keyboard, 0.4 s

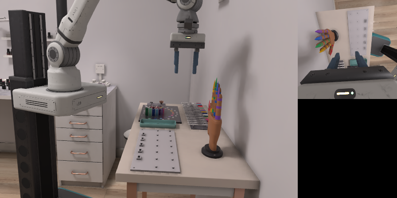R 127 90 855, 0 100 -2, -100 0 5, 50. Base. Camera 361, 1 22 98, 100 -3 0

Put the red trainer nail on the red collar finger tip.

> a3 r4 s5 i1
